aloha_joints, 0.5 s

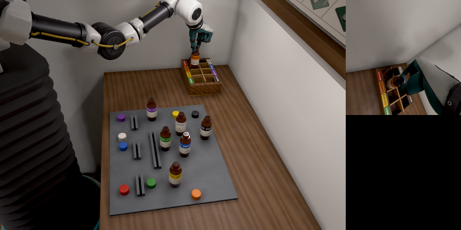R joints 55 5 51 11 -69 -11, 699 -257 159, 0 1 -100, 99 14 0, 7, tips 15 30 124, 16 60 126, 7 45 63, -10 43 56, -22 41 51. Torso joints 447. Base. Camera -144 -911 735, 55 50 -67, 70 -72 3
[0.955, 0.080, 0.882, 0.184, -1.202, -0.198, 0.08, 0.015, 0.030, 0.124, 0.016, 0.060, 0.126, 0.007, 0.045, 0.063, -0.010, 0.043, 0.056, -0.022, 0.041, 0.051, 0.447, 0.000, 0.000, 0.000]

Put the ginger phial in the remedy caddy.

[0.929, 0.076, 0.780, 0.188, -1.070, -0.221, 0.00, 0.016, 0.043, 0.121, 0.018, 0.048, 0.122, 0.007, 0.045, 0.063, -0.010, 0.043, 0.056, -0.022, 0.041, 0.051, 0.447, 0.000, 0.000, 0.000]
